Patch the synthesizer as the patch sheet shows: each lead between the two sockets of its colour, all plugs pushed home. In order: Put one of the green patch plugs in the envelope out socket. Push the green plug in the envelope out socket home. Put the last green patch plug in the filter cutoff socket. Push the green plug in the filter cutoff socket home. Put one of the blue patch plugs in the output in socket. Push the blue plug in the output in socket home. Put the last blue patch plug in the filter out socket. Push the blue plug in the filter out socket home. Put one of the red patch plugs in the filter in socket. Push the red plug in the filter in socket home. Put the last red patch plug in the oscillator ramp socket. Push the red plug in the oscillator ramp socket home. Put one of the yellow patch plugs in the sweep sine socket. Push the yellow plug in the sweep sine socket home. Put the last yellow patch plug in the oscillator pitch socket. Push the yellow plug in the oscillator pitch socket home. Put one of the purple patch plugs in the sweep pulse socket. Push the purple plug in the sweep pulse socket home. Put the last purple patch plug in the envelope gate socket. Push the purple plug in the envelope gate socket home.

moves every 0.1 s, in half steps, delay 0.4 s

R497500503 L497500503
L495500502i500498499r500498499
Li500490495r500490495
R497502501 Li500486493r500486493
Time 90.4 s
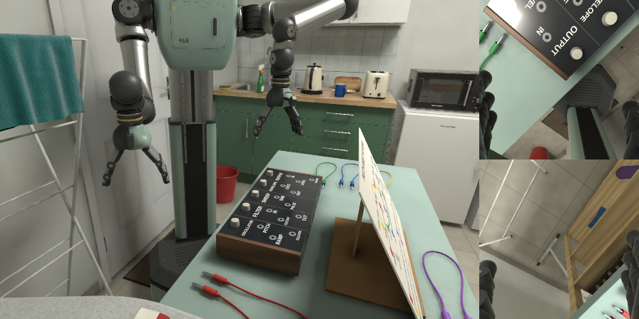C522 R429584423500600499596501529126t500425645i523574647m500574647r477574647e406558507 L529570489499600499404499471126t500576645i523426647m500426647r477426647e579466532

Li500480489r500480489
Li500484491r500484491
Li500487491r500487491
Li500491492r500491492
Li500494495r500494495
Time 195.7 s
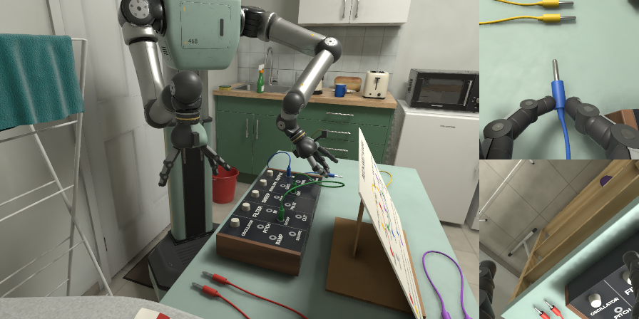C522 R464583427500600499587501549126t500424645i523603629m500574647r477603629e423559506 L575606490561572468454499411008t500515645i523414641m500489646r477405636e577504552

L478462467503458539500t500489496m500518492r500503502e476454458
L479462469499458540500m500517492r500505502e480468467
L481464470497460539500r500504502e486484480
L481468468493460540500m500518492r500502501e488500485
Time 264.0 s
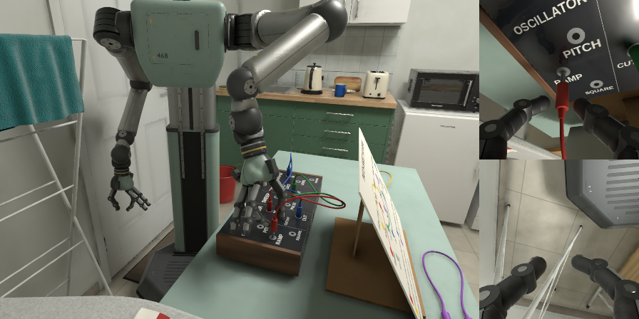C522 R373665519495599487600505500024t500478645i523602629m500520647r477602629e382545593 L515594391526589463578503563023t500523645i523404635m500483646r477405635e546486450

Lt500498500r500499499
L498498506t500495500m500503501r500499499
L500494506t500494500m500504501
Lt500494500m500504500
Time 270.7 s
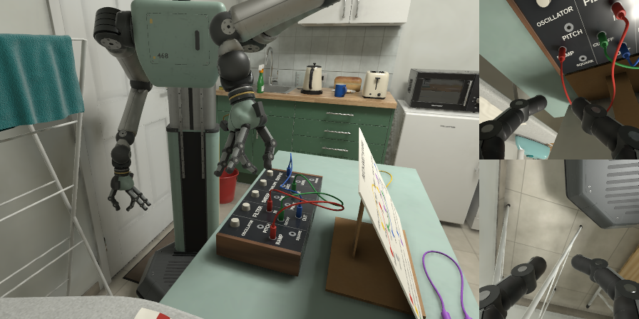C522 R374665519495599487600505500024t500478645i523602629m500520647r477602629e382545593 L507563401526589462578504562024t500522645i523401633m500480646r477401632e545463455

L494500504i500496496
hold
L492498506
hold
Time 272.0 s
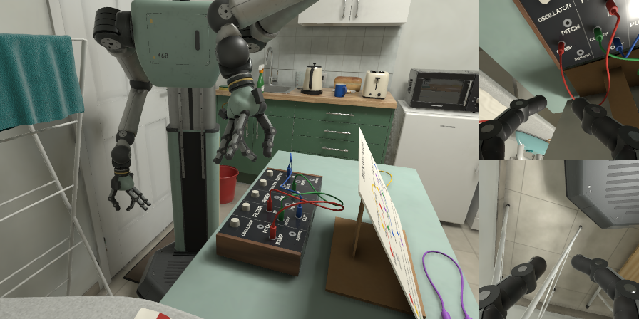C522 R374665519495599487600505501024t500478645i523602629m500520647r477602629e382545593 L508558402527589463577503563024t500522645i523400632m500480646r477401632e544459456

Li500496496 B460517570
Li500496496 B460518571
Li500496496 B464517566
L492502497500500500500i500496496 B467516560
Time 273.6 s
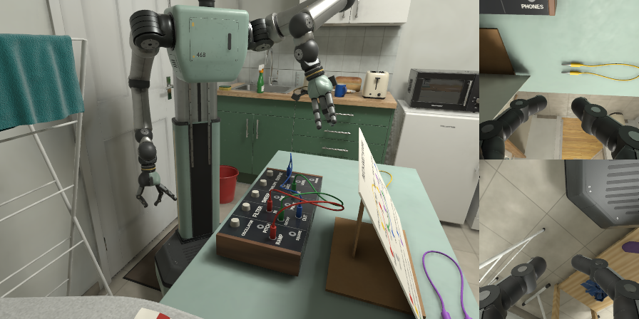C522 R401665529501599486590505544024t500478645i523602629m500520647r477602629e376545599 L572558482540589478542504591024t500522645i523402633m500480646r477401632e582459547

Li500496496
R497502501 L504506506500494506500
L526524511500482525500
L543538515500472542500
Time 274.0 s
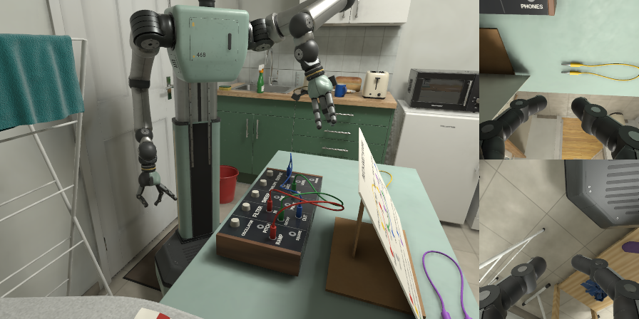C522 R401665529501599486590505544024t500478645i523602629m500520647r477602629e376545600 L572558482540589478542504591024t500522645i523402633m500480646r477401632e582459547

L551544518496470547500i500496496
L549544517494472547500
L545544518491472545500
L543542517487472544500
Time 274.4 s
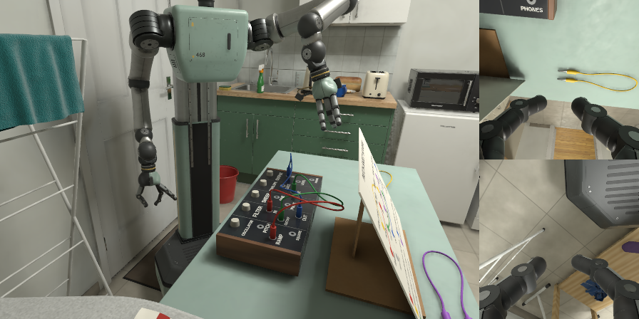C522 R401665529501599486590505544024t500478645i523602629m500520647r477602629e376545600 L576561483530593481533508594024t500522645i523402633m500480646r477401632e585461551

L547544518487474544500i500496496
L545540516488472540500e515544543
L545536511492468535500
L542528506497464533500
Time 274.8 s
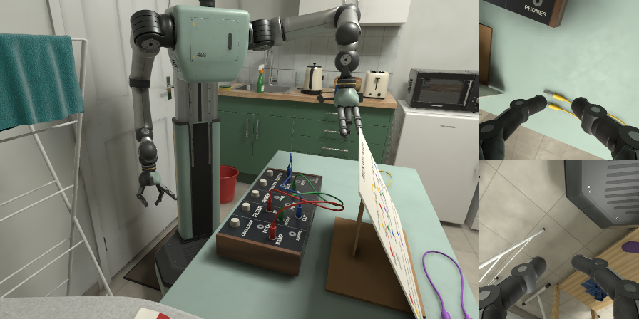C522 R401665529501599486590505544024t500478645i523602629m500520647r477602629e376545600 L587571486501598479507521598024t500522645i523402634m500480646r477401632e596473569

L541526504501462534500i500496497
L541526504500460536500
L539526503496458535500
L537528504493458533500i500496496
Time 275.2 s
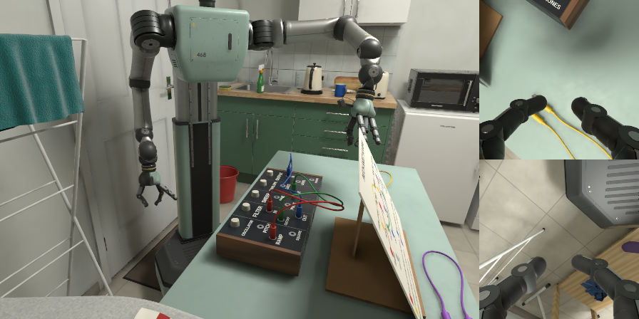C522 R401665529501599486590505544024t500478645i523602629m500520647r477602629e376545600 L598579489479593470479525594024t500522645i523403634m500480646r477401632e600483581

L534532505489458532500
L532534505487458531500i500496497
L530536504483456532500
L528538505479456531500
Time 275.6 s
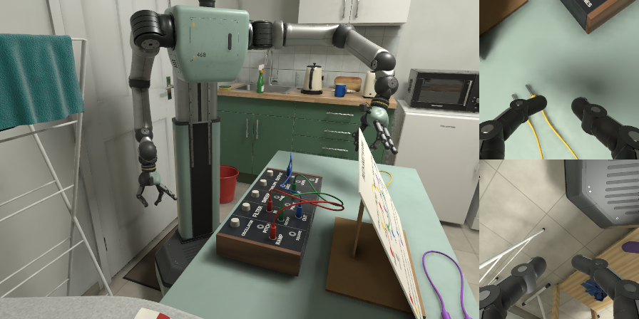C522 R401665529501599486590505544024t500478645i523602629m500520647r477602629e376545600 L607585488465585460446516582024t500522645i523400632m500480646r477401632e601490584

L527538507478456528500i500499499
L521530505479462523500
L508516503488478511500
L498504499495492502500
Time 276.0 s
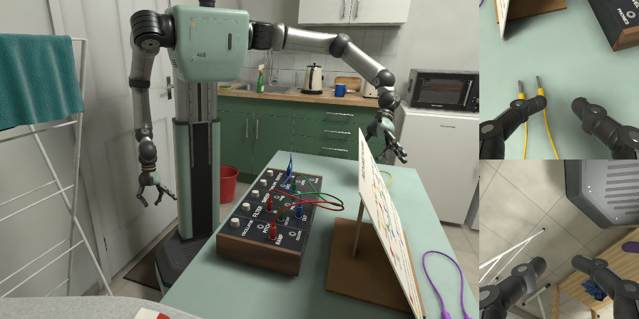C522 R401665529501599486590505544024t500478645i523602629m500520647r477602629e376545600 L615592489462570440420507559024t500522645i523398630m500480646r477401632e601500591

hold
hold
hold
hold
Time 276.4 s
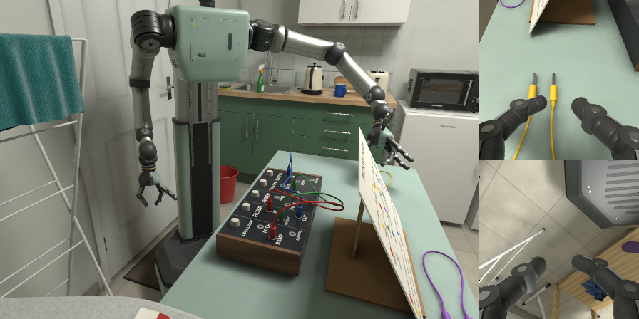C522 R401665529501599486590505544024t500478645i523602629m500520647r477602629e376545600 L620597489468558425408501540024t500522645i523398629m500480646r477401632e599508598

L499500504
hold
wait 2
L488526479500498500500
L481550457500494500500
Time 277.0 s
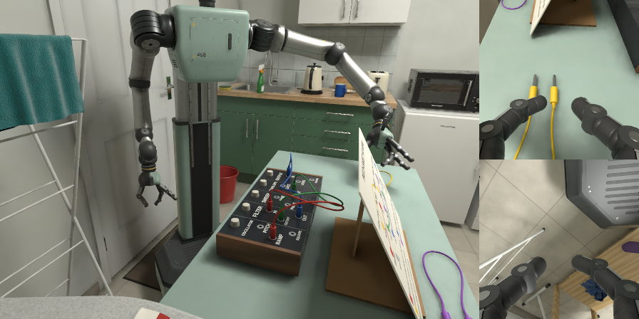C522 R401665529501599486590505544024t500478645i523602629m500520647r477602629e376545600 L620597489468557425408502540024t500522645i523398629m500480646r477401632e599509598

L477562450500492500500
L481558457498492499500e483558422
L486552474
L493542489501498498500
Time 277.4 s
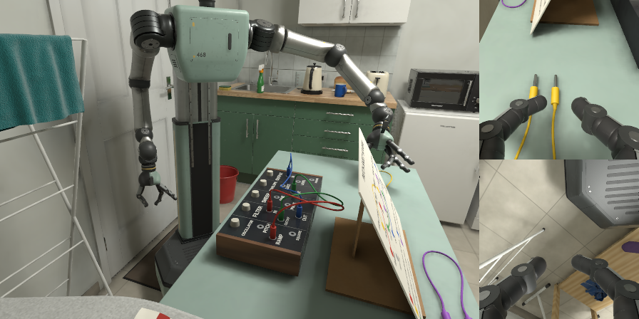C522 R401665529501599486590505544024t500478645i523602629m500520647r477602629e376545600 L619601486469557424408501539024t500522645i523398629m500480646r477401632e599510597

L494536500
L493528502
L495522502
L496520505r500495496
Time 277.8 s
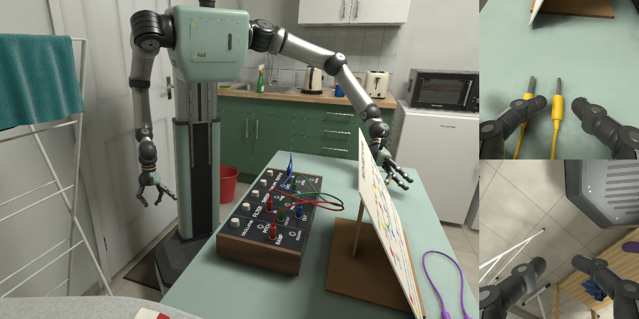C522 R401665529501599486590505544024t500478645i523602629m500520647r477602629e376545600 L617613478472557423406501535024t500522645i523398629m500480646r477401632e597519586

L496518505r500495496
Lr500494495
Lr500498498
Lm500498501r500499499
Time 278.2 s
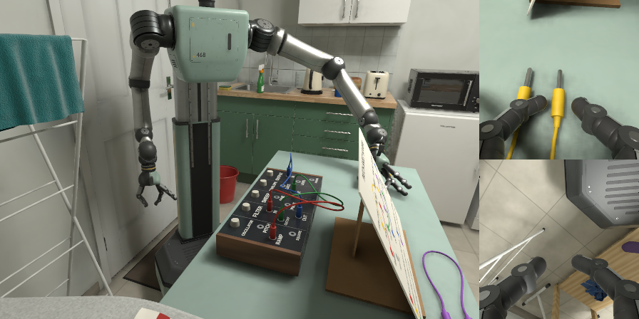C522 R401665529501599486590505544024t500478645i523602629m500520647r477602629e376545600 L616618477473557422406503535024t500522645i523398629m500480646r477399631e595523583

Lt500499500m500499501r500502502
Lt500495500m500503501r500503503
L495518507
Lt500495500m500503500
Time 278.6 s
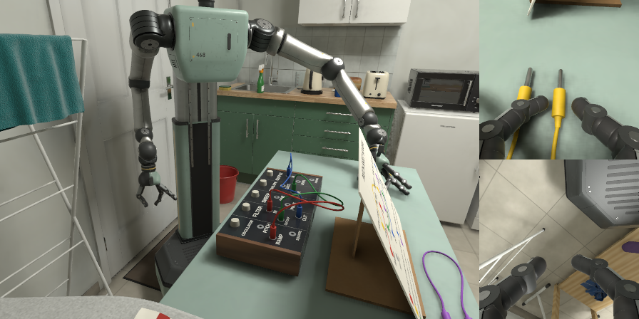C522 R401665529501599486590505544024t500478645i523602629m500520647r477602629e376546600 L617618477473556422406504535023t500522645i523398629m500482646r477394626e595524583

L492518506t500495500m500504500
Lt500495500m500504500
Lt500495500m500503501
Lt500499500m500498501
Lt500497499i500501501m500503499r500503502
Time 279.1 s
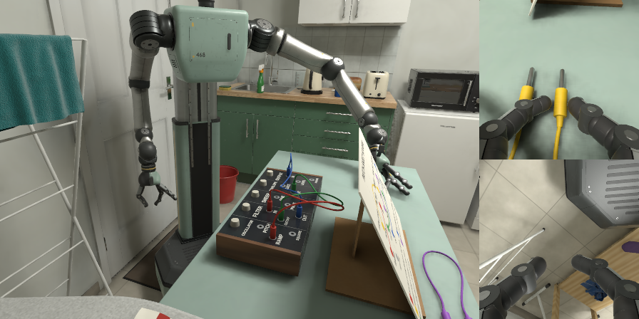C522 R401665529501599486590505544024t500478645i523602629m500520647r477602629e376546600 L617618477474556422406504535015t500518645i523398629m500485646r477396628e595524583

Lt500494497i500505504m500508496r500506505
Lt500491497i500506505m500512495r500507506
Li500506505r500506505
Lt500491497i500506505
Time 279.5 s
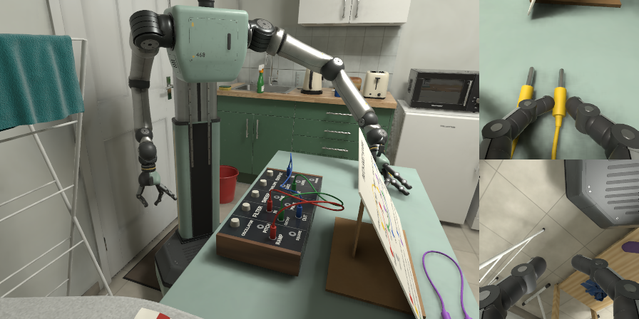C522 R401665529501599486590505544024t500478645i523602629m500520647r477602629e376546600 L617618477473556422406503535010t500516645i523398629m500488646r477395627e594524582

L494508506t500489496i500506505m500513494
L494492506i500507505m500514494
L494462506t500489496i500506504
L492426506501504503500r500506505
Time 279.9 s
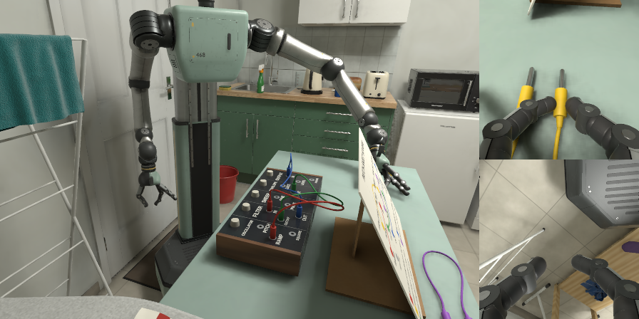C522 R401665529501599486590505544024t500478645i523602629m500520647r477602629e376546600 L617618477473556422406503535008t500515645i523403634m500490645r477395627e594524582

L482408504505512498500i500504502m500515493r500506505
L463418504515524494500t500491496i500504502m500514494r500506505
L447436501522536491500t500489496i500504502m500515493r500506505
L437448497526544486500i500505502r500507504e502442420
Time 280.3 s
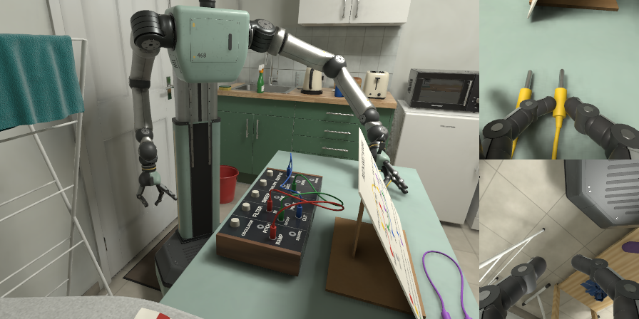C522 R402665529501599486590505544024t500478645i523602629m500520647r477602629e376546600 L617613478472557423406502535007t500514644i523411640m500490645r477400631e596521585

L430458495530548481500i500505502r500507504e494440401
L429460497529550476500i500505502r500507504
L425460497526550473500i500504502r500506504
L427460498524548472500
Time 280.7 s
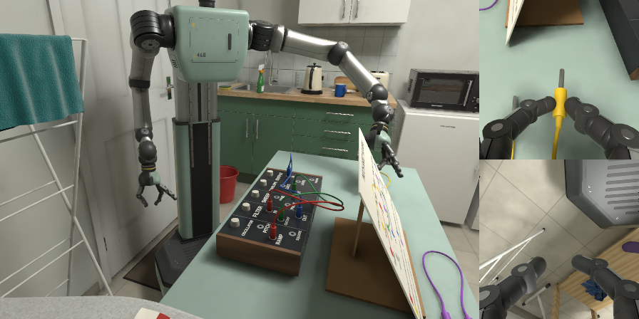C522 R401665529501599486590505544024t500478645i523602629m500520647r477602629e376545600 L608597478462567437415502553007t500514644i523415642m500490645r477406636e599508587

L425460497523548470500r500506503
L425462497519550469500r500507503
L424464499516550467500
L424464499512548464500e454448414
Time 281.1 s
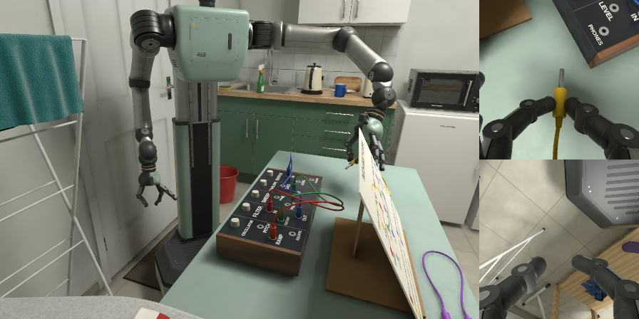C522 R401665529501599486590505544024t500478645i523602629m500520647r477602629e376545600 L593589478458584466440502580007t500514645i523421644m500489645r477414641e599494573

L423464497510548465500t500491496m500513494r500502501e452458420
L423466490506548464500t500493497m500511495e450474423
L424476480504548465500t500494497m500510496e445480422
L423480460499550466500t500495498m500508497e432476415
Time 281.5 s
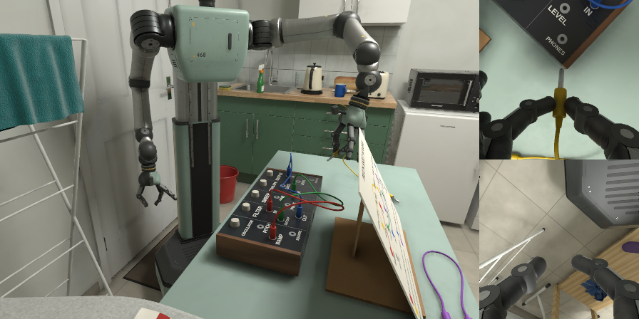C522 R401665529501599486590505544024t500478645i523602629m500520647r477602629e376545600 L578581477472596490473502596007t500514645i523422645m500489645r477421644e594481557

L424486450495548465500t500496499m500506498e425480417
L425488447493548466500i500498499r500498499e421484424
L423488446490548467500t500495498i500497499r500497499e423488435
L426488445486548468500i500496498r500496499e429490448
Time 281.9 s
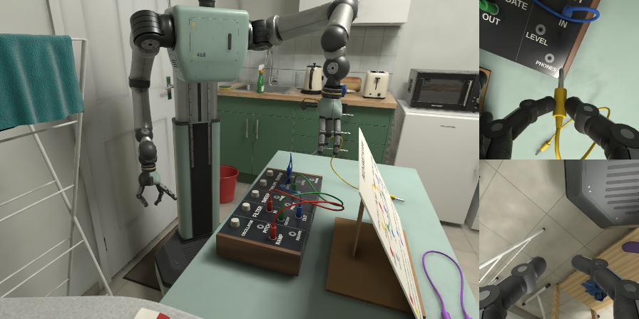C522 R401665529501599486590505544024t500478645i523602629m500520647r477602629e376545600 L563575474497600499509501600008t500515645i523422645m500489645r477423645e584471543

L428488445483548471500e438492459
L427490447480548472500e444498466
L425492447478550473500e452500473
L429492448474548476500t500494498m500509497e462500481
